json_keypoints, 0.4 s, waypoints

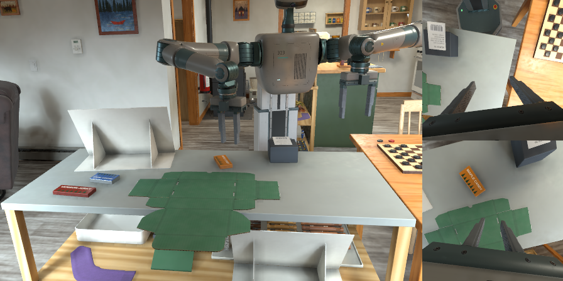R 572 -391 984, 0 3 -100, 60 80 3, 46. L 559 111 1049, 0 0 -100, -5 100 0, 100. Base. Camera 1792 -594 1401, -94 10 -32, 12 99 -4
{"right": {"points": [572.1, -395.3, 1103.8, 552.5, -417.7, 982.9, 591.9, -364.9, 984.7]}, "left": {"points": [559.0, 110.6, 1169.3, 555.2, 170.5, 1049.3, 561.8, 50.7, 1049.3]}, "base": [0.0, 0.0, 0.000]}

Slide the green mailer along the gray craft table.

{"right": {"points": [599.4, -458.6, 1070.8, 572.7, -470.8, 949.8, 627.9, -434.9, 952.0]}, "left": {"points": [554.9, 95.2, 1157.2, 548.8, 147.6, 1037.3, 559.9, 43.2, 1037.1]}, "base": [-0.4, -0.1, 0.000]}
